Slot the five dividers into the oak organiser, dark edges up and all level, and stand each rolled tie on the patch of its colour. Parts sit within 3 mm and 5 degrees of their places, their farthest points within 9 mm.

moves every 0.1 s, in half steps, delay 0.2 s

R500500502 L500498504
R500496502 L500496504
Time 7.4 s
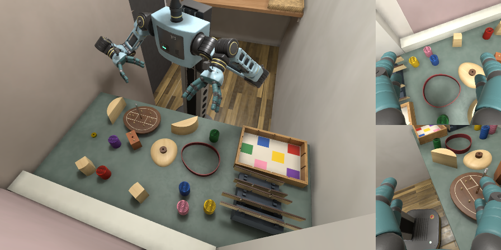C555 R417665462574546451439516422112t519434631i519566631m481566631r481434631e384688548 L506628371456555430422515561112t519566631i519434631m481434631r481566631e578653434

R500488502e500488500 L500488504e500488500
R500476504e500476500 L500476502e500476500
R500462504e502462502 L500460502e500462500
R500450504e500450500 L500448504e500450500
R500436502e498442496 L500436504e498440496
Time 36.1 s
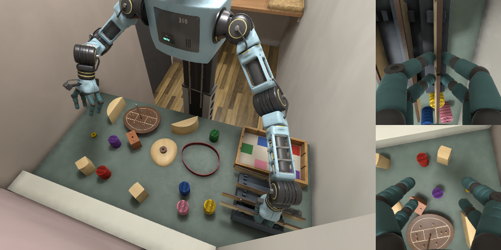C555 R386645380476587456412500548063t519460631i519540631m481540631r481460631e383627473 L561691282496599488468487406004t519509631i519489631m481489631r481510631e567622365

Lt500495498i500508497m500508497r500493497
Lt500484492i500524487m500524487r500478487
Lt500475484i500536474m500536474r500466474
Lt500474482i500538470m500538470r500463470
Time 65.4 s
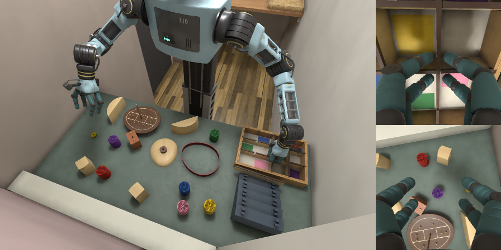C555 R387645380476587456412500548063t519460631i519540631m481540631r481460631e383627472 L599713353498600495468495405013t519515631i519485631m481485631r481514631e595627426

L435416433494504502500
L414438410492506504500
L406466400492506504500
L408490402492506504500
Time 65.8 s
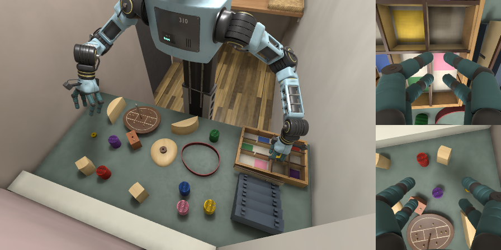C555 R387645380476587456412500548063t519460631i519540631m481540631r481460631e383627472 L590698344497600492466492406013t519515631i519485631m481485631r481514631e597625422

L425516421492504502500
L451540449
L474554476496502502500
L490558492e476524486
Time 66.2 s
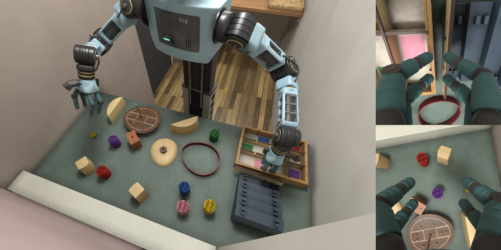C555 R386645380476587456412500548063t519460631i519540631m481540631r481460631e383627472 L579698331496599489464489407013t519515631i519485631m481485631r481514631e595628410

L496554500
L498546502
L498534502
hold
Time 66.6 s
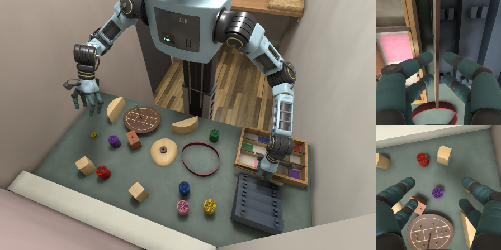C555 R387645380476587456412500548063t519460631i519540631m481540631r481460631e383627473 L577707329495599488464487408013t519515631i519485631m481485631r481514631e591631408

hold
hold
hold
Lt500495500i500505500m500504500r500496500
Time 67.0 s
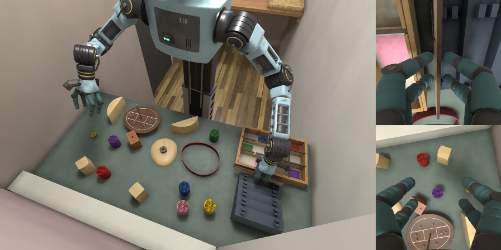C555 R386645380476587456412500548063t519460631i519540631m481540631r481460631e383627473 L576710329495599488463487408013t519515631i519485631m481485631r481514631e590632408

hold
Lt500495500i500505500m500504500
Lt500495500i500505500m500504500r500496500
Lt500495500i500505500m500504500
Lt500500499i500500499m500504501r500496501
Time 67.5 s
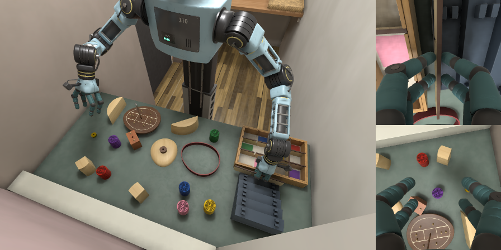C555 R386645380476587456412500548063t519460631i519540631m481540631r481460631e383627473 L576710329495599488463487408004t519510631i519490631m481489631r481511631e590632408

Lt500494497i500509496m500507497r500494497
Lt500484491i500525486m500522487r500479488
Lt500475485i500536475m500534475r500466476
Lt500473482i500539469m500537470r500463471
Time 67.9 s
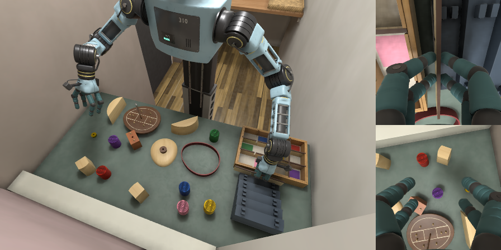C555 R386645380476587456412500548063t519460631i519540631m481540631r481460631e383627473 L576710329495599488463487408001t519508631i519491631m481491631r481509631e590632408

Lt500474483m500536472r500464472
hold
Li500538470
hold
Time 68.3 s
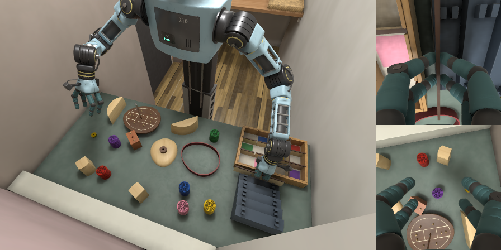C555 R386645380476587456412500548063t519460631i519540631m481540631r481460631e383627473 L576710329495599488464487408000t519507630i519492631m481493630r481507630e590632408

hold
L500488502
L500472502
L500450502
L500428502
L500404504
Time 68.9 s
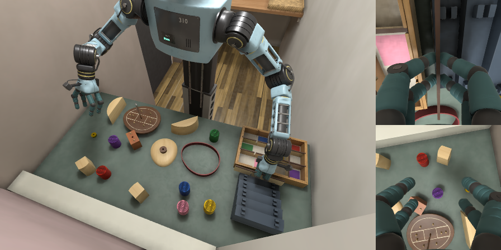C555 R386645380476587456412500548063t519460631i519540631m481540631r481460631e383627473 L576707329495599488464487408000t519507630i519492631m481493630r481507630e592631408

L500386506500494500500e524474514
L504392526502472500500
L505414550506444502500
L507450572508420504500
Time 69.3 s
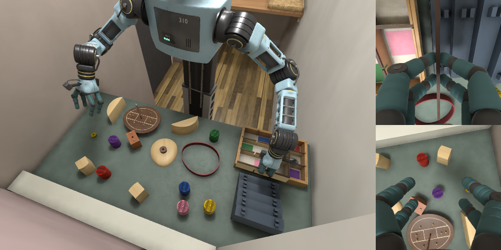C555 R387645380476587456412500548063t519460631i519540631m481540631r481460631e383627473 L577691330496599488467487406000t519507630i519492631m481493630r481507630e595627411

L509478582508406504500
L510500588508400502500
L510510590508398502500
L510516590506396500500e449536581
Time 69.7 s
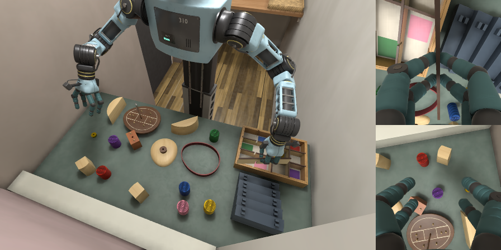C555 R386645380476587456412500548063t519460631i519540631m481540631r481460631e383627473 L578685341499599490512490401000t519507630i519492631m481493630r481507630e593630422

L510520590504396500500
L508526590504396500500t500475485m500536471
L508532588502398498500
L509544584502404498500
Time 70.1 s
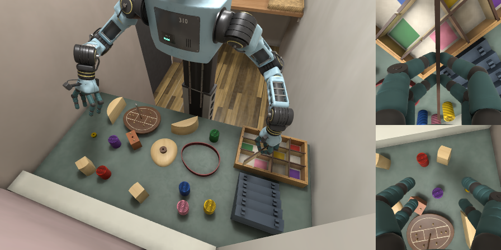C555 R386645380476587456412500548063t519460631i519540631m481540631r481460631e383627472 L580689355503600493563492422000t519507630i519492631m481493630r481507630e585635435

L509554574502414498500
L505554554502438498500
L503548534500462498500
L502532516
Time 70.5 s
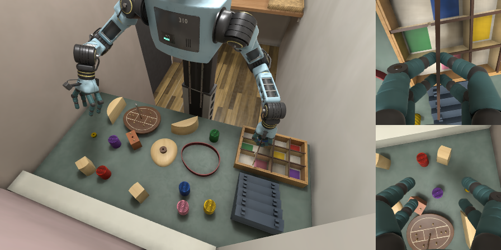C555 R386645380476587456412500548063t519460631i519540631m481540631r481460631e383627472 L581697367507600496592492463000t519507630i519492631m481493630r481507630e575638445

hold
L500506504500498500500
L500502502
hold
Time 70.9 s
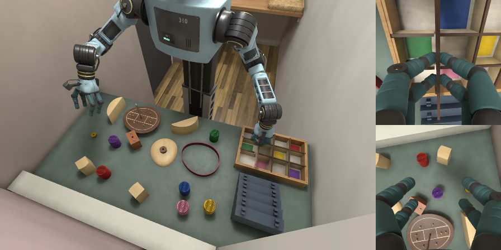C555 R386645380476587456412500548063t519460631i519540631m481540631r481460631e383627472 L581700369508600496594492467000t519507630i519492631m481493630r481507630e572639447

hold
L502508500502502506500
L504516500504502512500
L504524500504502512500
L502528502504502508500r500464471
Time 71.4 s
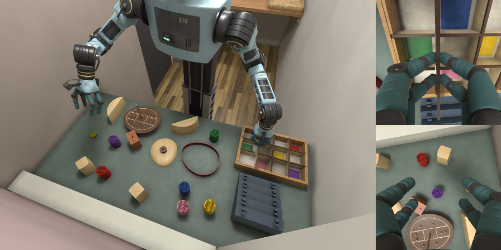C555 R386645380476587456412500548063t519460631i519540631m481540631r481460631e383627472 L581701369505600497594494467000t519507630i519492631m481493630r481507630e572639446

L502528502
L500526502
hold
hold
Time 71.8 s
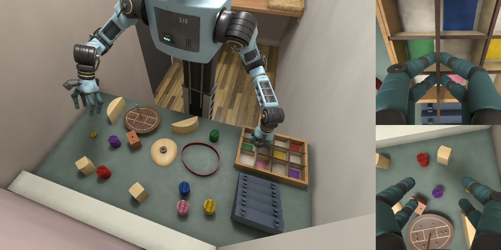C555 R386645380476587456412500548063t519460631i519540631m481540631r481460631e383627472 L581706369502600499594498466000t519507630i519492631m481493630r481507630e573640444

hold
hold
hold
L502510502
L502518502
